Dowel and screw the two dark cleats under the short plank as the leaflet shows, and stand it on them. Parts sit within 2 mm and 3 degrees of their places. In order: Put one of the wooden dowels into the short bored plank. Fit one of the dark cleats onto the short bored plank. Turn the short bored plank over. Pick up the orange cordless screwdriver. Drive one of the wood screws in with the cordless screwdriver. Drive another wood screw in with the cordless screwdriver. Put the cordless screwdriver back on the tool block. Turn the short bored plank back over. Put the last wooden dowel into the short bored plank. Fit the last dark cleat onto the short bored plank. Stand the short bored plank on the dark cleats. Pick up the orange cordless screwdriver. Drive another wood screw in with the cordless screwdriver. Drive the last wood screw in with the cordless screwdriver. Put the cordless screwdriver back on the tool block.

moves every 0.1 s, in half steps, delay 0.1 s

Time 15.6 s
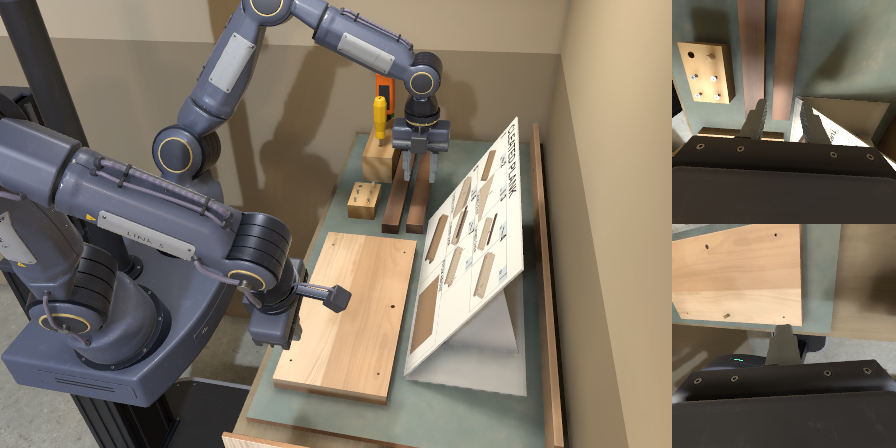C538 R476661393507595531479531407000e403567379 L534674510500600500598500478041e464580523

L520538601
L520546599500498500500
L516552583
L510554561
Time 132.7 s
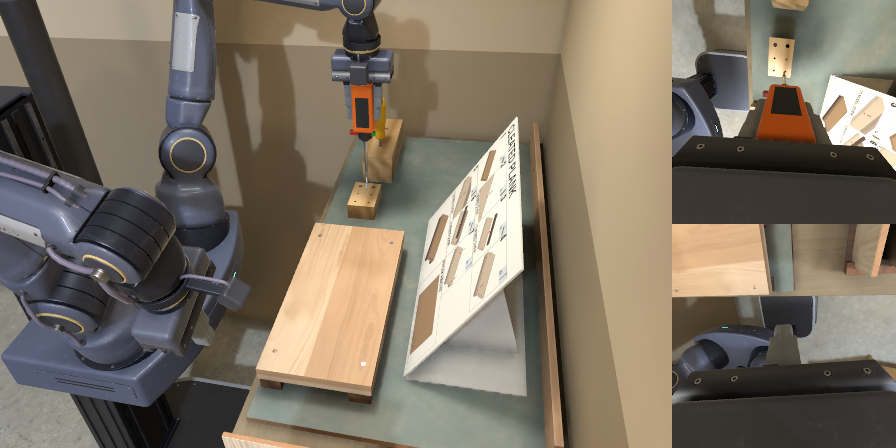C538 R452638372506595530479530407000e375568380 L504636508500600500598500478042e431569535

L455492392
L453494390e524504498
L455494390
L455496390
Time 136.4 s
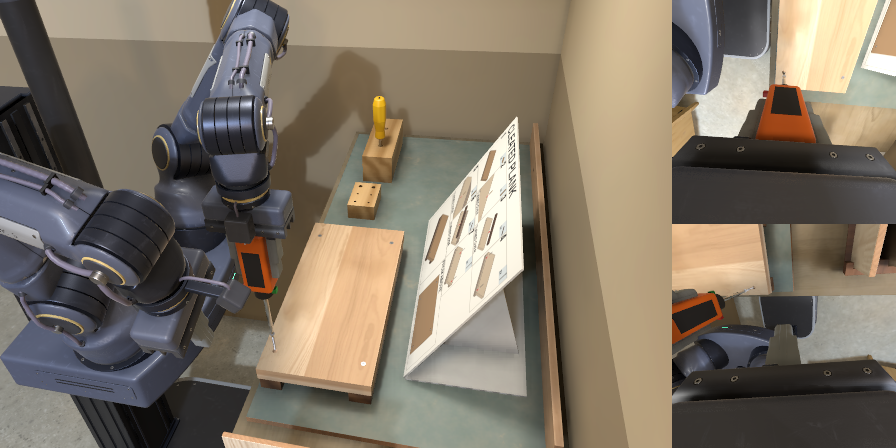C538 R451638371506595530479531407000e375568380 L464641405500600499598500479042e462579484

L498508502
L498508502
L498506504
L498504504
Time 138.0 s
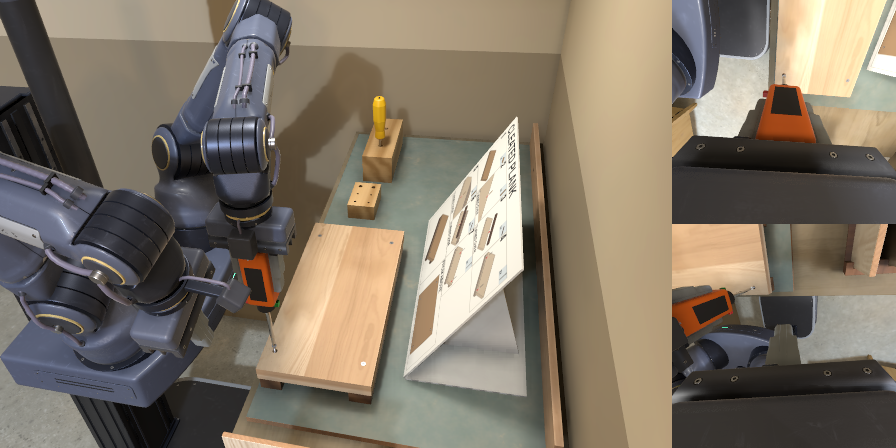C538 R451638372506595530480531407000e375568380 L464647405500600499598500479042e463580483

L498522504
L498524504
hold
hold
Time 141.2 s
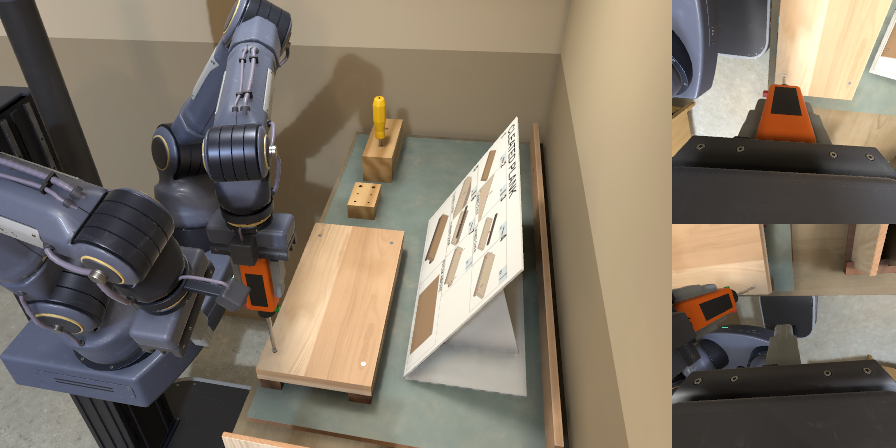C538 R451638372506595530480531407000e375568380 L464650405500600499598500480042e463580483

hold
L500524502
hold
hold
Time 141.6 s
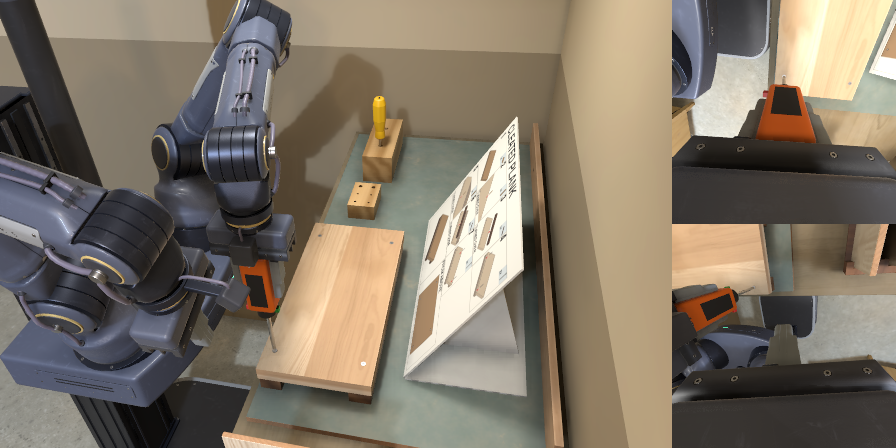C538 R451638372506595530480531407000e375568380 L464651405500600499598500480042e463581483

L498524502
hold
L498524502
hold
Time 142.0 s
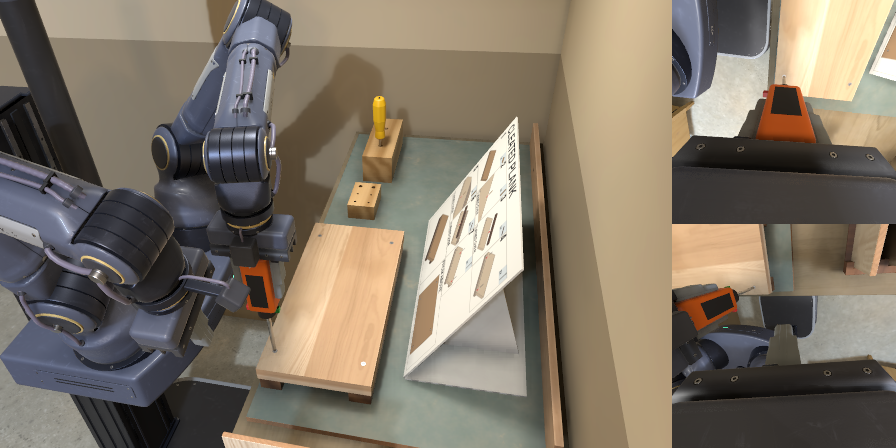C538 R451638372506595530480531407000e375568380 L464651405500600499598500481042e463580483

hold
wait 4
L498516504
L500502504e492494501
L501478510e480486506
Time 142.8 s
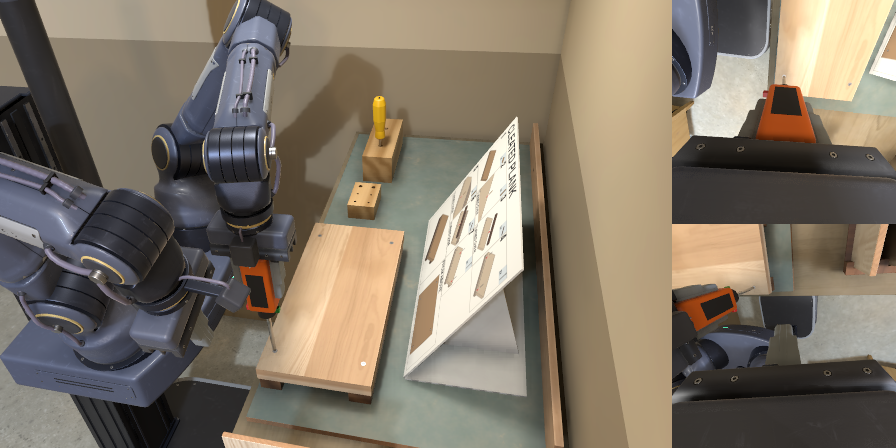C538 R451638372506595530480531407000e375568380 L464651405500600499598500481042e463580483

L502454520e480480518
L507450554
L516462587
L523480614
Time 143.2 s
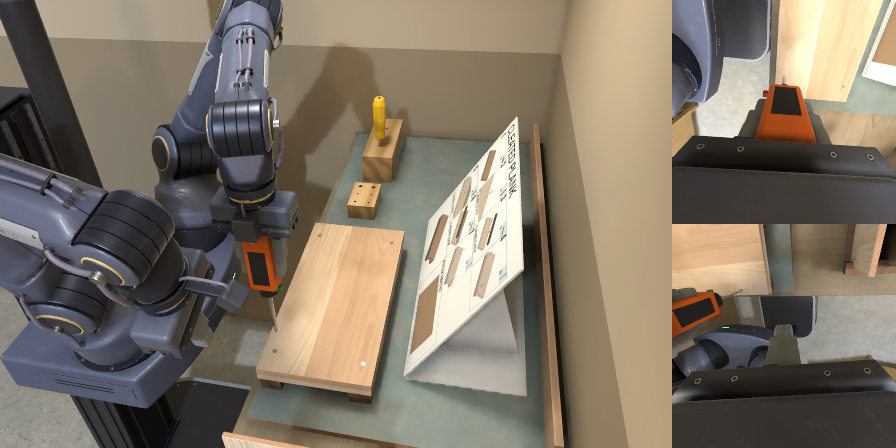C538 R451638371506595530480531407000e375568380 L466644412500600499598500479042e459577488

L527486630
L525492632e460480608
L527494634
L527494636
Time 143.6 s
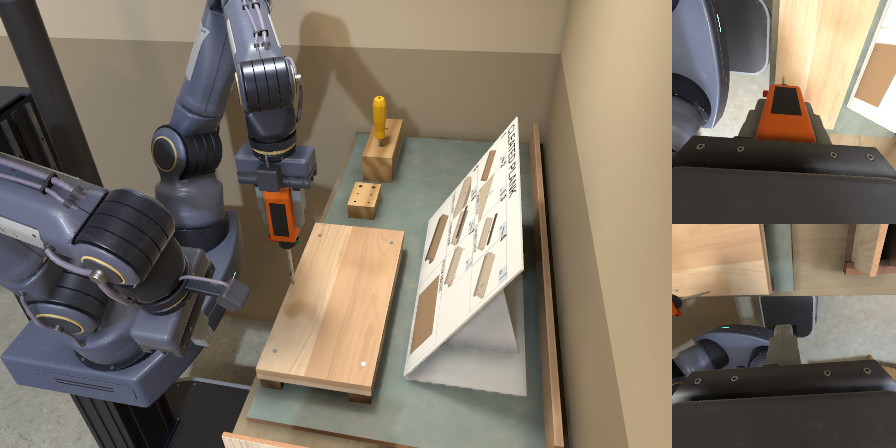C538 R451638372506595530480531407000e375568380 L472641438500600499598500479042e453571510

L527494636
L527494634
L527494636
L527492634
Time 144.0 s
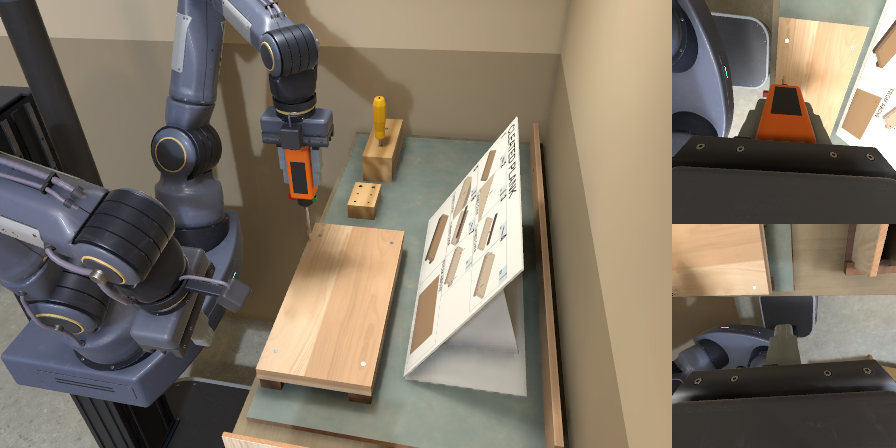C538 R451638372506595530480531407000e375568380 L478641466500600498598500479042e436568528

L527492632
L527492636
L527494632
L527494636
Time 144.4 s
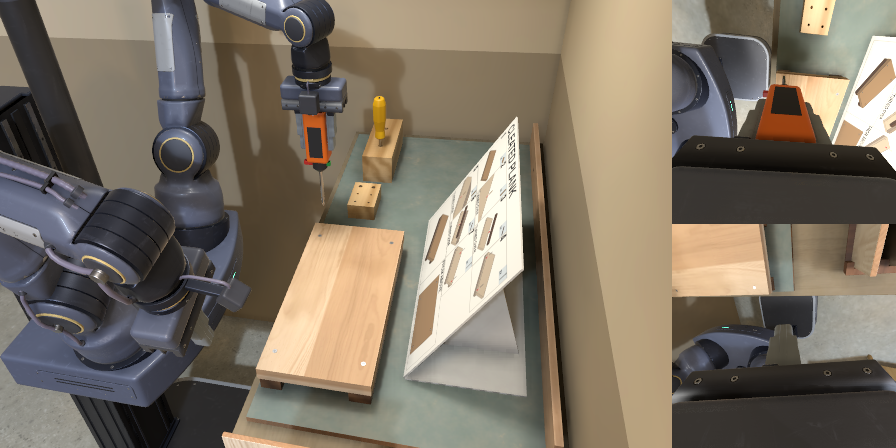C538 R451638372506595530480531407000e375568380 L484640493500600498598500479042e419567533

L527494634
L527494632
L529492632
L529492632
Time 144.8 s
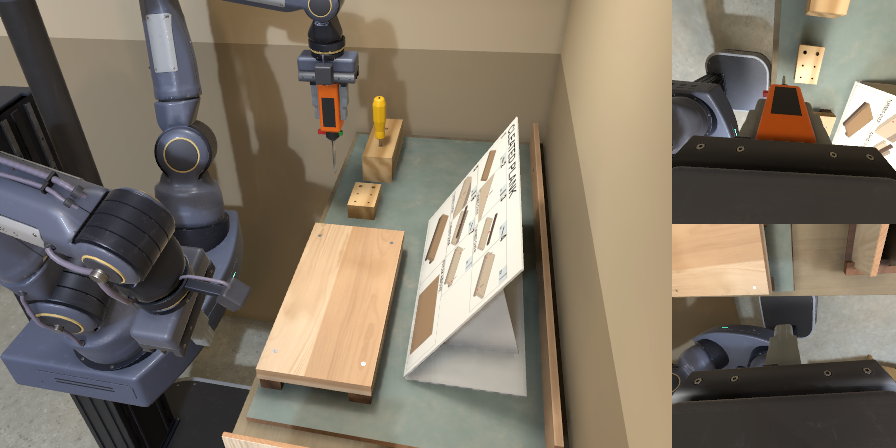C538 R451638372506595530480531407000e375568380 L489639521499600498598500479042e413567533

L529494632
L528496626
L528496626
L528496622
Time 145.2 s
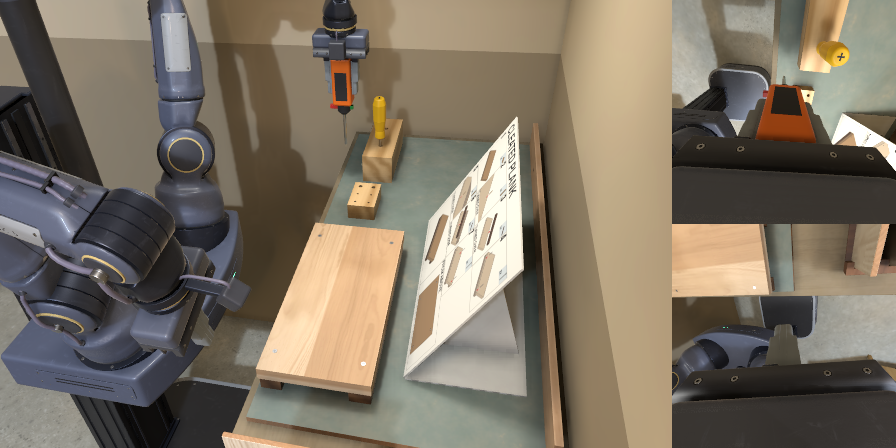C538 R451638372506595530480531407000e375568380 L496638548499600498598500479042e419567533

L529496616
L540498599
L554502579
L571508553
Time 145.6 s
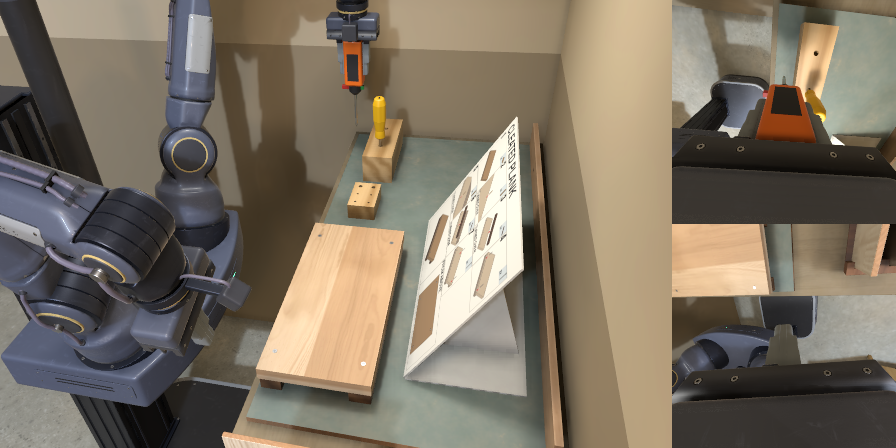C538 R451638372506595530480531407000e375568380 L503638570499600498598500479042e431570536

L580512534
L566510518
L547506509e544528518
L522500504
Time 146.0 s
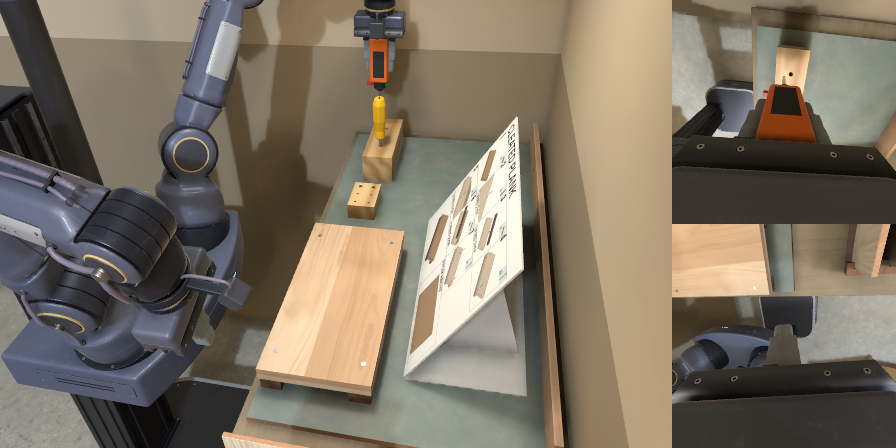C538 R452638372506595530479530407000e375568380 L518641577499600499598501479042e448577541

hold
hold
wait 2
L498496498
L498496496
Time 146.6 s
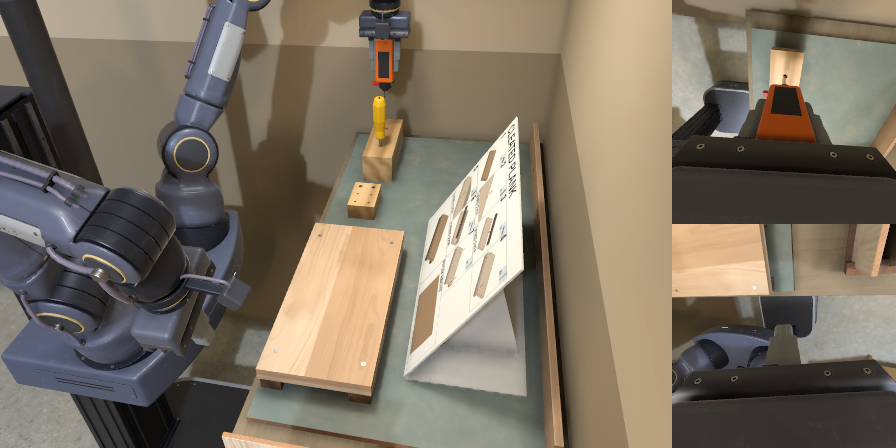C538 R452638372506595530479530407000e375568380 L519641577500600499598500479042e450579542

L497496494
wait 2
L496496498
hold
L498498498
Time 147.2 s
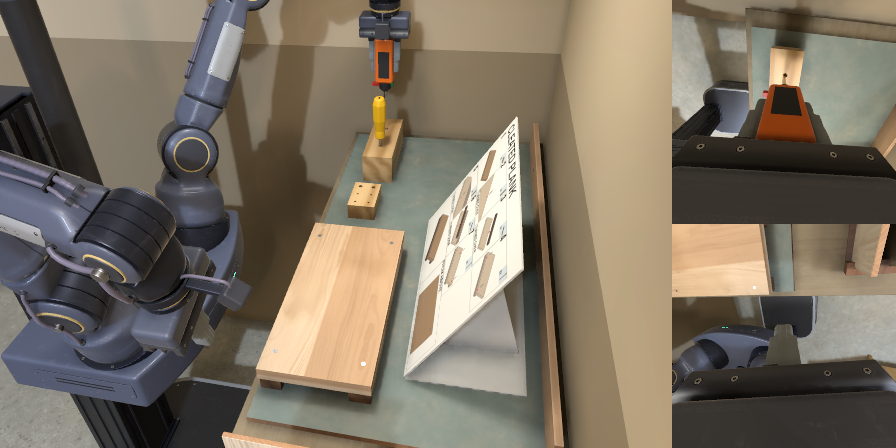C538 R452638372506595530479530407000e375568380 L519641577500600499598500479042e450579542

L500504496
L501512494
L500514496
L498514498
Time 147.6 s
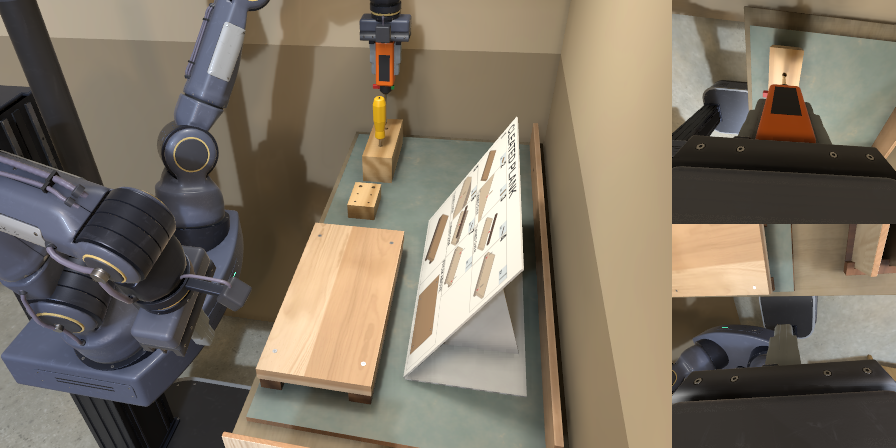C538 R452638372506595530479530407000e375568380 L520643576499600499598500479042e450579542

L496514500
L498518500
L498526500
L498536498
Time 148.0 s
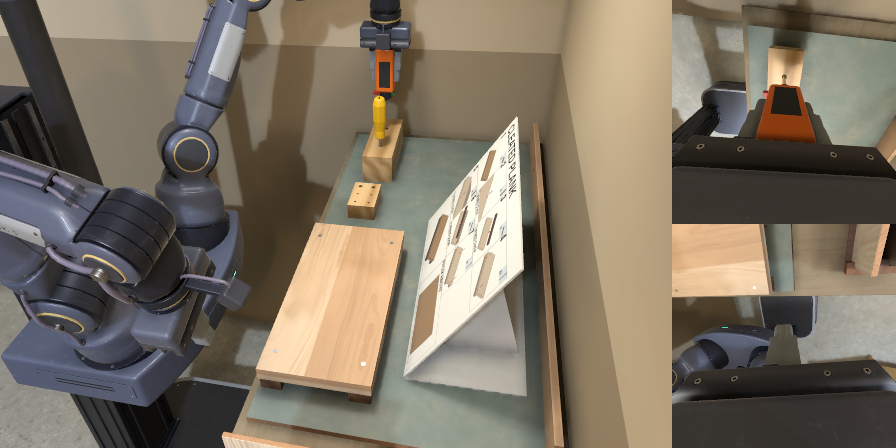C538 R451638372506595530479530407000e375568380 L520647576500600499598500479042e450579542

L498546498
L498550498
L498540500
L496526500
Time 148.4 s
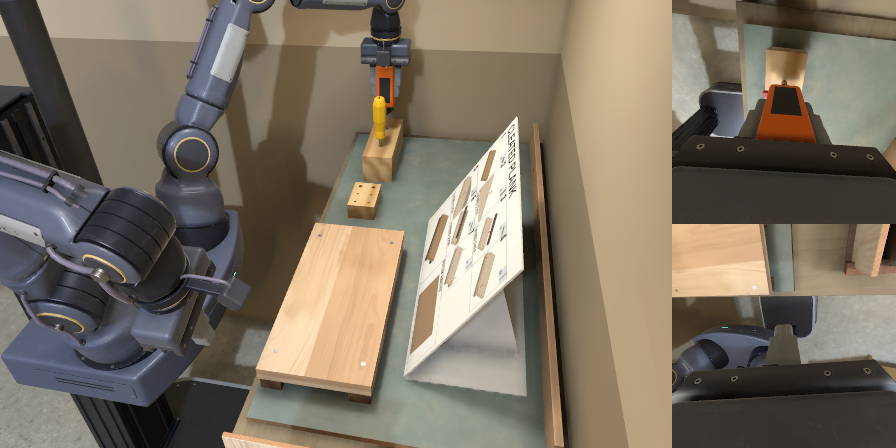C538 R452638372506595530479530407000e375568380 L520658576500600499598500479042e451580543

L496512498
L498506498500500500524
hold
hold
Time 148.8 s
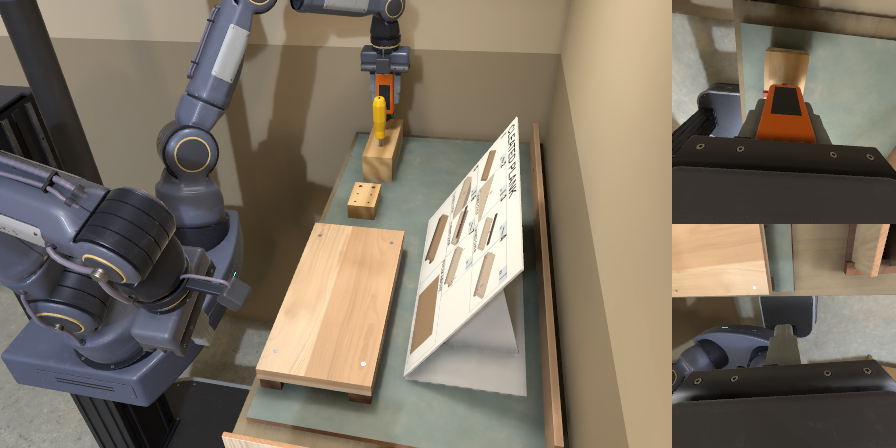C538 R451638372506595530479530407000e375568380 L520661576500600499598500479042e452581544

hold
hold
hold
hold
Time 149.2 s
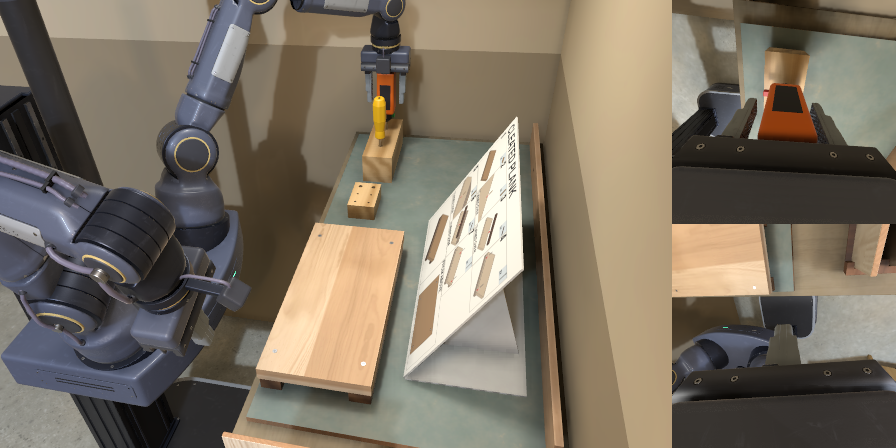C538 R451638372506595530480530407000e375568380 L520661576500600499598500479066e452581544

hold
L496492500
L496480500
L498448498
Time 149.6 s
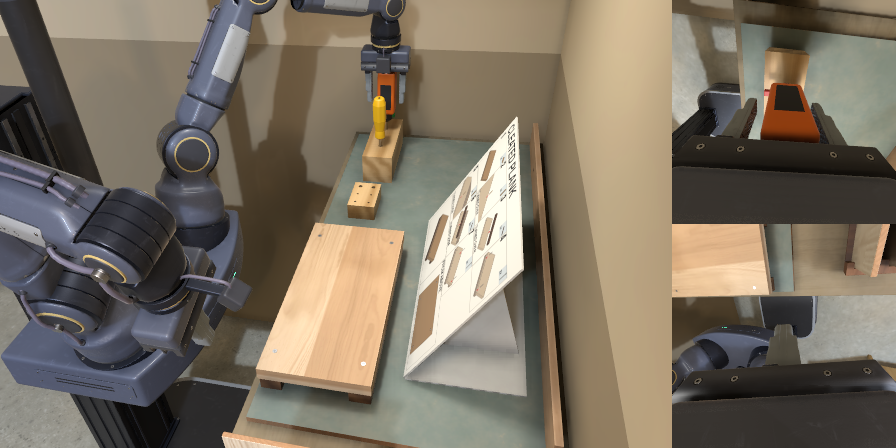C538 R452638372506595530479530407000e375568380 L520660576499600499598500479066e452581544

L498414498500500500514
L490394497
L477390494
L448404487
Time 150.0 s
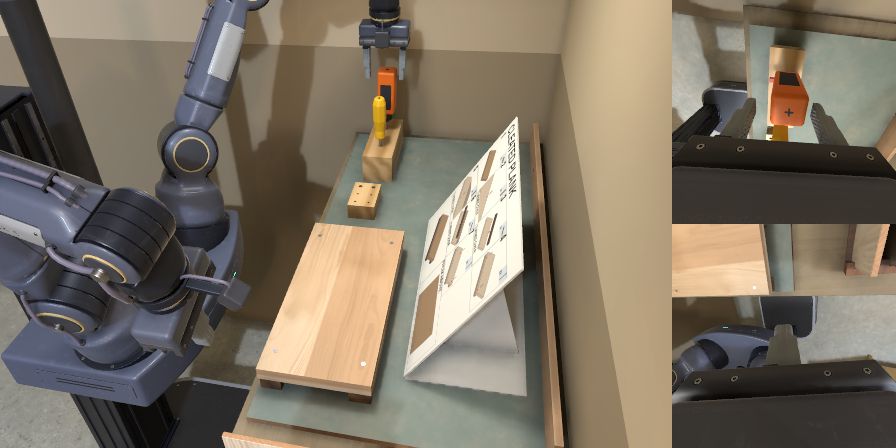C538 R452638372506595530479530407000e375568380 L519643576500600499598500479076e450579542

L426424481
L424446481
L442464486
L469484493
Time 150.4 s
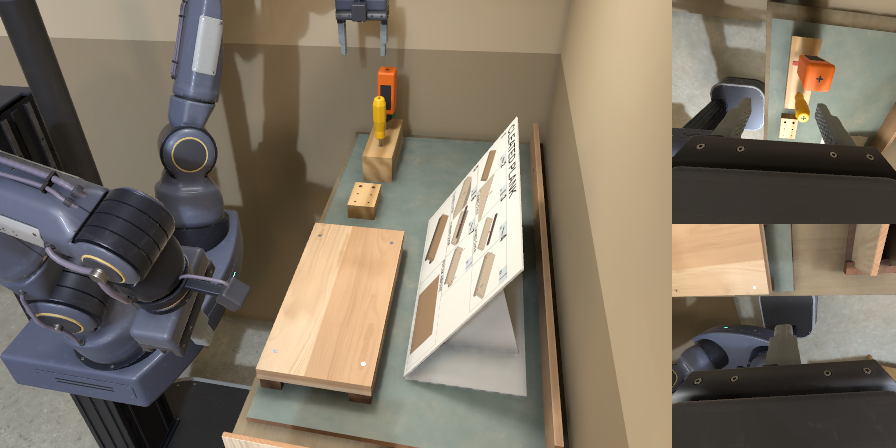C538 R451638372506595530480530407000e375568380 L506628573500600499598500479080e437572538

L490496497
hold
hold
hold
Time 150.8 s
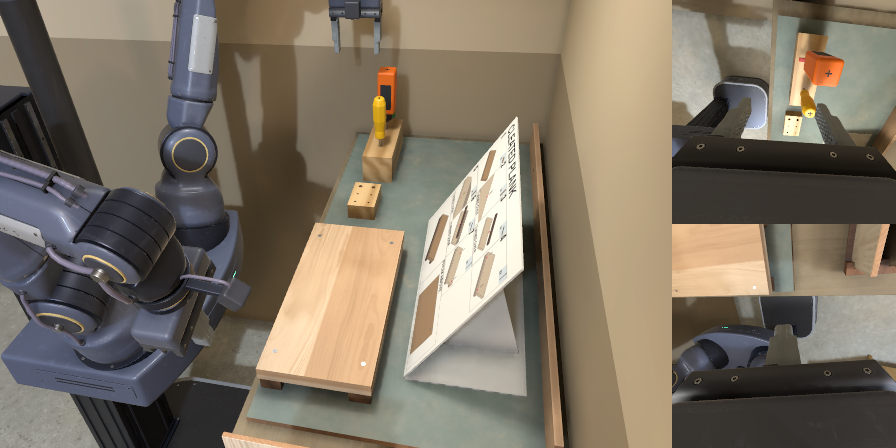C538 R451638372506595530479530407000e375568380 L503627572499600499598500479080e434570537

hold
hold
L498498502
hold
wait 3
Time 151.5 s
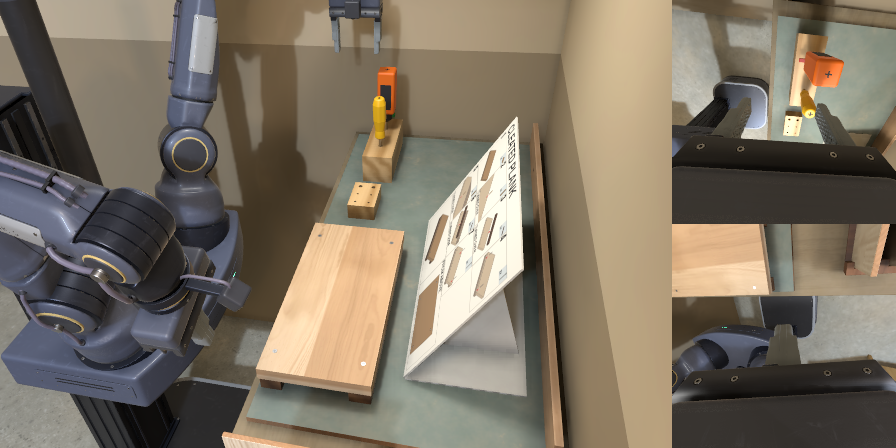C538 R451638372506595530480530407000e375568380 L503627572499600499598500479080e434571537

hold
hold
hold
hold
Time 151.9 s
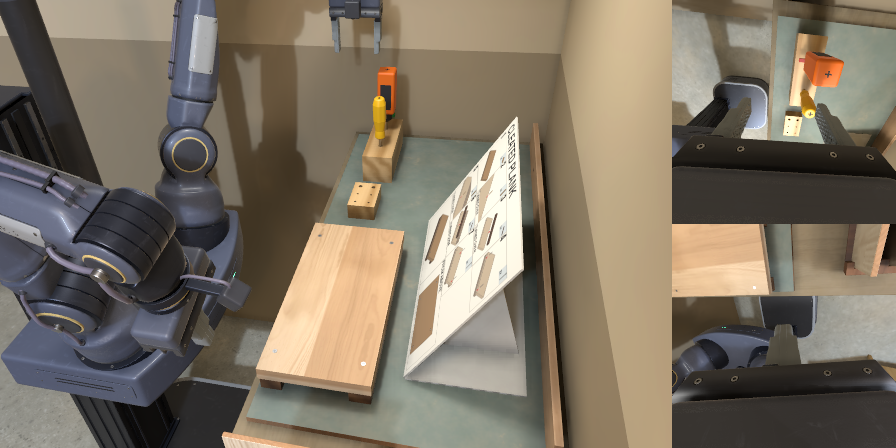C538 R451638372506595530480530407000e375568380 L503627572499600499598500479080e434571537

hold
hold
hold
hold
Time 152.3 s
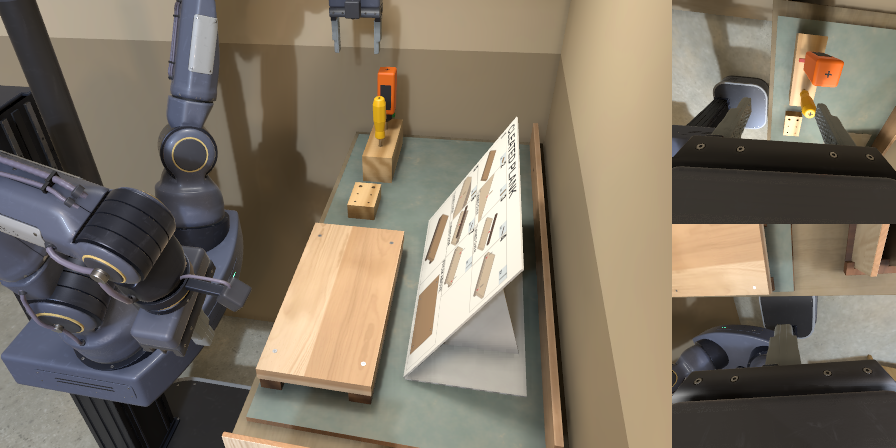C538 R451638372506595530479530407000e375568380 L503627572499600499598500479080e434571537

done
